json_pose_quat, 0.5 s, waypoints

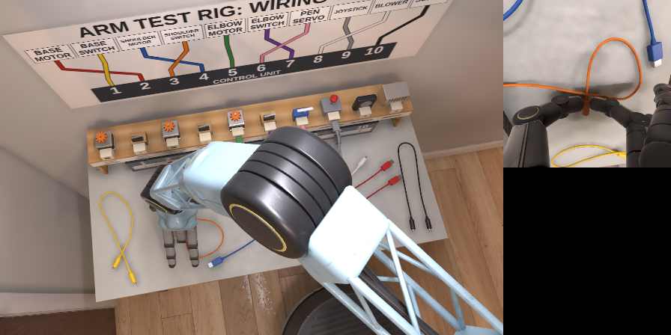R 601 453 28, -6 1 -100, -96 26 6, 7, tips 0 -17 157, 30 116 163, 0 13 160, -30 117 164. Base. Camera 362 338 1157, 28 -8 -96, -27 -96 0
{"arm": {"position": [0.601, 0.453, 0.028], "rotation": [0.020, 0.609, -0.793, -0.023], "gripper": 0.007, "thumb": [0.000, -0.017, 0.157], "index": [0.030, 0.116, 0.163], "middle": [0.000, 0.013, 0.160], "ring": [-0.030, 0.117, 0.164]}, "base": [0.000, 0.000, 0.000]}

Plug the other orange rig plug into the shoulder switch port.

{"arm": {"position": [0.610, 0.493, 0.062], "rotation": [0.014, 0.440, -0.897, -0.026], "gripper": 0.000, "thumb": [0.000, -0.014, 0.156], "index": [0.030, 0.116, 0.164], "middle": [0.000, 0.008, 0.158], "ring": [-0.030, 0.120, 0.161]}}
